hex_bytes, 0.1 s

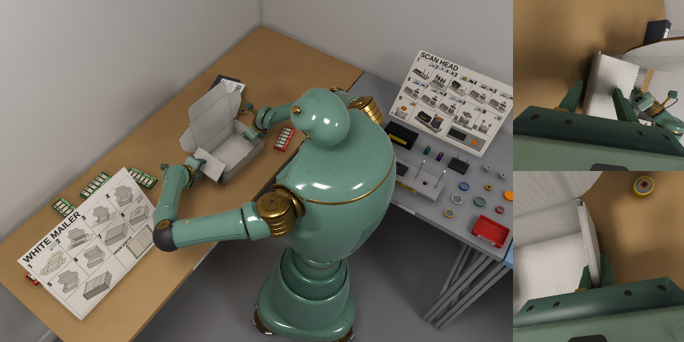R -32 1415 1224, -37 87 31, 64 0 77, 9. L -215 1362 1011, 28 68 68, 44 -72 54, 55. Base. Camera 2301, 0 81 59, 100 0 0

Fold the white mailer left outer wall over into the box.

800800800800800800ED07F786B86E83685080D7B1800800800
